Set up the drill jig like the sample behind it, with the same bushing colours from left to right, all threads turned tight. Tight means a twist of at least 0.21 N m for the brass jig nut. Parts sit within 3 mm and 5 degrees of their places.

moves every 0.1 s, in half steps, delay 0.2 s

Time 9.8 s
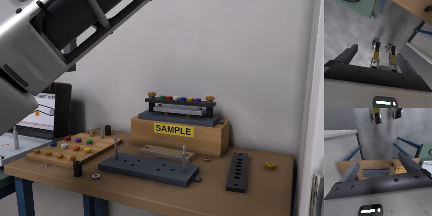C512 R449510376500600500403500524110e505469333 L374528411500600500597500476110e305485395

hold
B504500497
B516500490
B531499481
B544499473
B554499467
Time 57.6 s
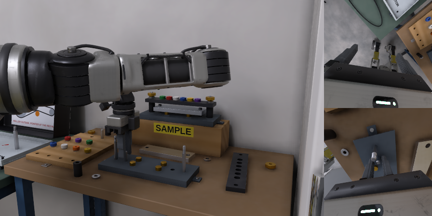C512 R474580458500600500541500591023e529512415 L351528445500600500598500518110e294485402

R500482500
hold
hold
R500500500500500500477
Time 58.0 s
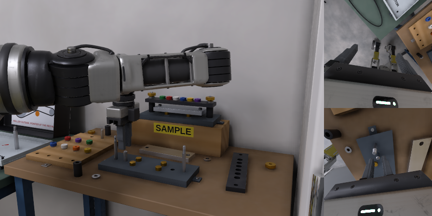C512 R474574458500600500541500591023e530511414 L351528445500600500598500518110e294485402

hold
hold
hold
R500502500
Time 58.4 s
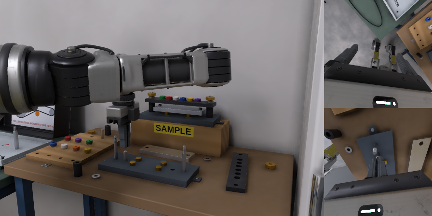C512 R474574458500600500541500591000e530511414 L351528445500600500598500518110e294485402

R500508500
R500516500
R501520498
R503520499
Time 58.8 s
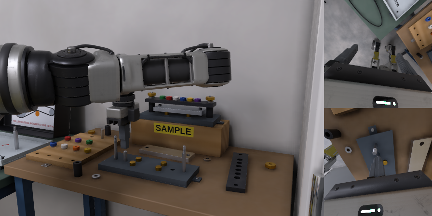C512 R474575458500600500541500591000e530511414 L351528445500600500598500518110e294485402

R504520497
R504524497
R506528497
R506530497
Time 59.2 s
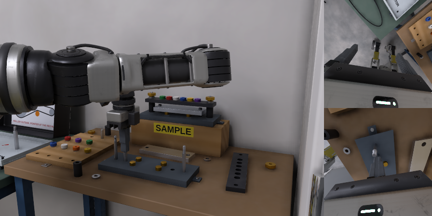C512 R474577458500600501541499591000e530512414 L351528445500600500598500518110e294485402

R506532497
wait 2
R503512499
R500492500
R499466502
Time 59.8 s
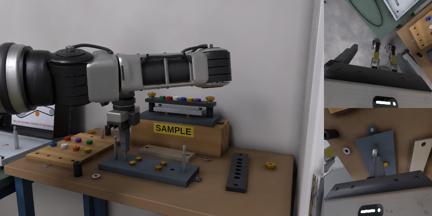C512 R474577458500600501541499591000e530512413 L350528445500600500598500518110e294485402

R494440506500500500528
R485420526
R474416552e473458549
R460450581
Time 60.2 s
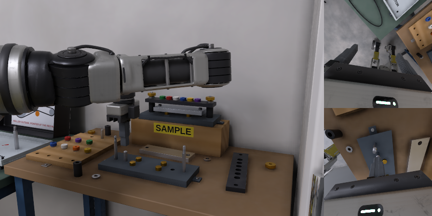C512 R474573458500600500541500591000e530511414 L351528445500600500598500518110e294485402

R448494602
R441524614
R439530617
R440532616
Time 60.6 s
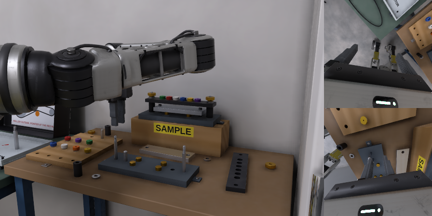C512 R467560471500600500541500591028e521503428 L351528445500600500598500518110e294485402

R441532614e404504575
R444532609
R450530598
R463530571
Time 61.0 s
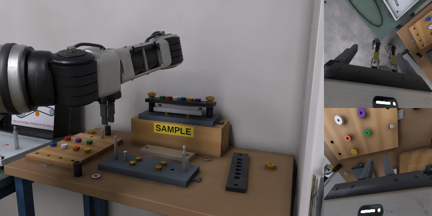C512 R453566499500600499541501591028e501503447 L351528445500600500598500518110e294485402

R477526546
R490516522
R498508508
hold
